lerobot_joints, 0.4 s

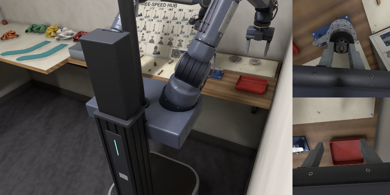R joints -5 27 -28 89 -8 60 -16, 474 -368 980, 0 0 -100, 0 -100 0, 72. L joints -23 56 39 77 -45 79 -141, 424 -124 1004, 0 0 -100, 52 85 0, 28. Torso joints 519. Base. Camera -661 -476 1501, 67 46 -58, 51 -86 -9
{"right_j1.pos": -5.2, "right_j2.pos": 26.6, "right_j3.pos": -28.1, "right_j4.pos": 89.1, "right_j5.pos": -7.5, "right_j6.pos": 60.4, "right_j7.pos": -16.2, "right_grip.pos": 65, "left_j1.pos": -22.6, "left_j2.pos": 55.6, "left_j3.pos": 39.5, "left_j4.pos": 76.6, "left_j5.pos": -44.8, "left_j6.pos": 79.4, "left_j7.pos": -140.9, "left_grip.pos": 26, "t1.pos": 518.5, "forward.pos": 0.0, "left.pos": 0.0, "turn_left.pos": 0.0}

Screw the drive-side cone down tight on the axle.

{"right_j1.pos": -5.2, "right_j2.pos": 26.6, "right_j3.pos": -28.1, "right_j4.pos": 89.0, "right_j5.pos": -7.5, "right_j6.pos": 60.4, "right_j7.pos": -16.2, "right_grip.pos": 65, "left_j1.pos": -27.5, "left_j2.pos": 53.0, "left_j3.pos": 30.1, "left_j4.pos": 76.2, "left_j5.pos": -37.5, "left_j6.pos": 76.4, "left_j7.pos": -92.7, "left_grip.pos": 26, "t1.pos": 518.4, "forward.pos": 0.1, "left.pos": 0.0, "turn_left.pos": 0.0}
